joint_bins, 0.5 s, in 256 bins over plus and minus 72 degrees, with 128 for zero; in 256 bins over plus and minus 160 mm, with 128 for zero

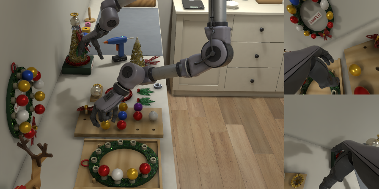R joints 54 -23 7 136 33 -134, 615 95 164, 0 0 -100, 100 0 0, 96, tips 15 -12 123, 26 105 124, 5 106 125, -16 106 122, -40 102 103. L joints -19 22 87 -14 -46 64, 336 482 98, 0 1 -100, -71 -71 -1, 49, tips 15 -15 124, 23 -79 126, 5 -79 125, -11 -40 66, -27 -38 59. Torso joints 788. Base. Camera -259 1549 935, 33 -80 -51, -92 -39 1

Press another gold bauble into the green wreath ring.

128 128 128 128 128 128 255 128 128 128 128 128 128 128 128 128 128 128 128 128 128 128 134 117 128 123 127 116 129 128 128 128 128 128 128 128 128 128 128 128 128 128 128 128 128 128 128 128
